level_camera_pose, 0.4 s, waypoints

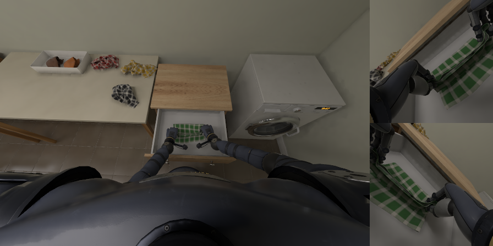R 131 866 347, -7 96 26, -28 -27 92, 0, tips 17 41 125, 26 51 126, 4 50 126, -13 47 122, -28 49 109. L -67 867 329, 3 96 26, -12 26 -96, 0, tips 17 -41 124, 21 -52 126, 3 -47 125, -12 -47 122, -28 -49 110. Base. Head 0 64. Camera 1605, 0 90 44, 100 0 0
R533717337493596526472473592000t500500500i500500500m500500500r500500500l500500500 L483717332503596526488526404000t500500500i500500500m500500500r500500500l500500500 B500500500 E500500

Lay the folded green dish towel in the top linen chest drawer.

R533721334493596526472474592000t501522491i494486494m500493497r500501500 L483721329503597526488526404000t504461477i497526486m502512493r500499500l500499500 E500499
